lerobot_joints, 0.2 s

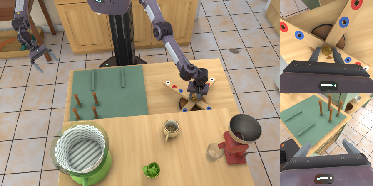R joints 81 76 -97 98 -40 25 -131, 528 -272 190, 31 64 -71, 92 -38 6, 110. L joints 59 31 30 19 53 -76 84, 513 635 89, 0 0 -100, -5 -100 0, 44. Torso joints 692. Camera 1347 530 1268, -55 -16 -82, -23 97 -3
{"right_j1.pos": 80.8, "right_j2.pos": 76.2, "right_j3.pos": -96.7, "right_j4.pos": 98.0, "right_j5.pos": -39.6, "right_j6.pos": 25.1, "right_j7.pos": -131.1, "right_grip.pos": 100, "left_j1.pos": 58.6, "left_j2.pos": 31.1, "left_j3.pos": 29.8, "left_j4.pos": 18.8, "left_j5.pos": 53.3, "left_j6.pos": -76.1, "left_j7.pos": 83.7, "left_grip.pos": 40, "t1.pos": 692.4}

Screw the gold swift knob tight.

{"right_j1.pos": 80.8, "right_j2.pos": 76.2, "right_j3.pos": -96.7, "right_j4.pos": 98.0, "right_j5.pos": -39.6, "right_j6.pos": 25.0, "right_j7.pos": -131.1, "right_grip.pos": 100, "left_j1.pos": 60.4, "left_j2.pos": 31.6, "left_j3.pos": 30.6, "left_j4.pos": 16.1, "left_j5.pos": 53.9, "left_j6.pos": -74.3, "left_j7.pos": 108.6, "left_grip.pos": 40, "t1.pos": 692.6}
